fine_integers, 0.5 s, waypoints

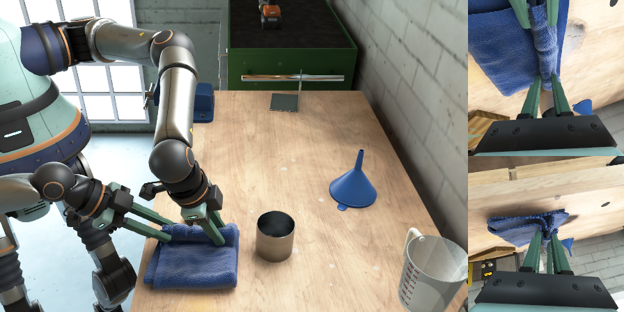R 503 161 50, 33 68 -65, -74 62 27, 19. L 570 243 50, 0 38 -93, -74 62 25, 21. Camera 1048 -87 652, -64 49 -58, 60 80 0
50280,16142,5047,-8810,22401,7466,1930,57029,24288,4953,-11948,26824,5259,2105

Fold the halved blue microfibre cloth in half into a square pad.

49930,15966,8606,-9053,22364,6871,3546,56812,24453,8979,-11713,26615,4660,3552
